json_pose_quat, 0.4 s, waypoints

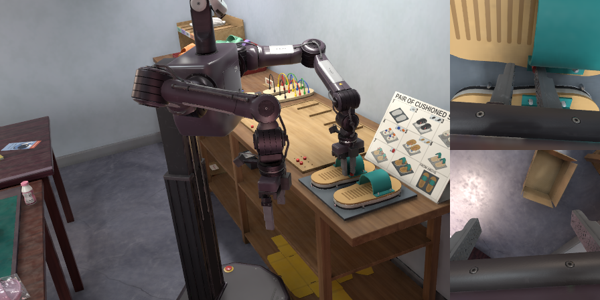R 389 -477 264, 0 0 -100, 0 100 0, 110. L 504 125 68, 1 0 -100, 77 64 1, 24. Base. Camera 700 -1495 953, -35 84 -42, 93 33 -13
{"right": {"position": [0.389, -0.477, 0.264], "rotation": [0.001, 0.000, -1.000, -0.001], "gripper": 0.110}, "left": {"position": [0.504, 0.125, 0.068], "rotation": [0.003, 0.425, 0.905, 0.003], "gripper": 0.024}, "base": [0.000, 0.000, 0.000]}

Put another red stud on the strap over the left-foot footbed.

{"right": {"position": [0.389, -0.476, 0.265]}, "left": {"position": [0.484, 0.139, 0.118], "rotation": [-0.001, 0.421, 0.907, -0.002]}}
